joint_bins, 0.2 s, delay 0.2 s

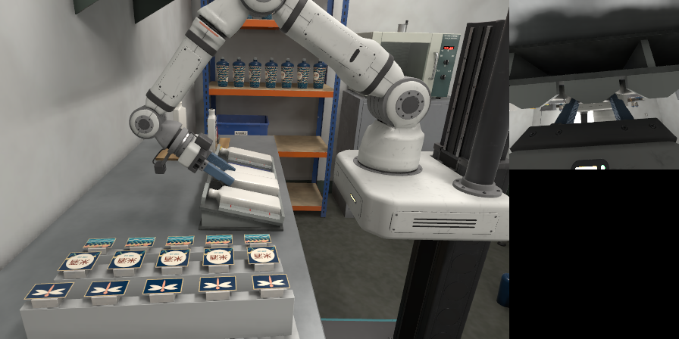R joints -5 51 93 3 91 3, 459 48 83, -82 -1 -57, 1 -100 0, 58. Torso joints 543. Base. Camera 405 809 383, -1 -94 -35, -100 0 2

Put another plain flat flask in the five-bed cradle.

128 126 129 128 130 128 111 128 128 128 128
